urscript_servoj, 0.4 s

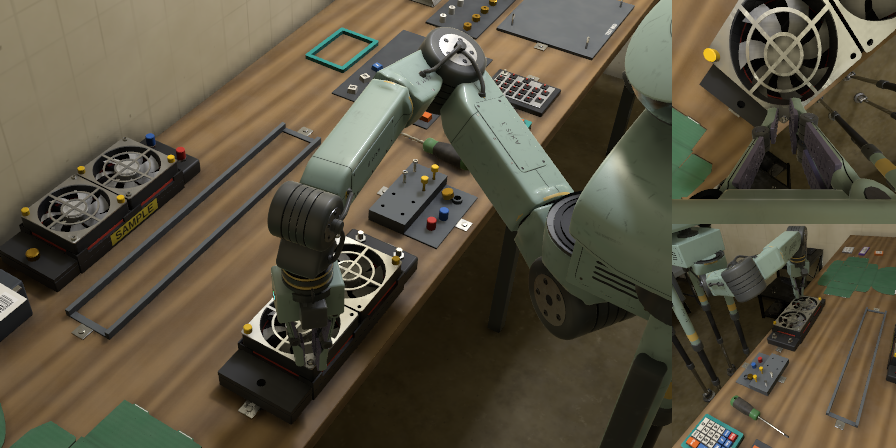R joints 30 109 -75 128 -66 89 142, 499 222 81, 0 0 -100, -66 -75 0, 14. Torso joints 574. Base. Camera 20 813 1025, 43 -59 -68, -80 -60 1
servoj([0.5202, 1.9071, -1.3172, 2.2410, -1.1511, 1.5508, 2.4837])
rq_move(226)
set_torso([0.574])
set_base([0.000, 0.000, 0.0000])

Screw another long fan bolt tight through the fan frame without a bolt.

servoj([0.4562, 1.7544, -1.2600, 2.2278, -1.2301, 1.6971, 1.5719])
set_base([0.000, 0.000, -0.0001])
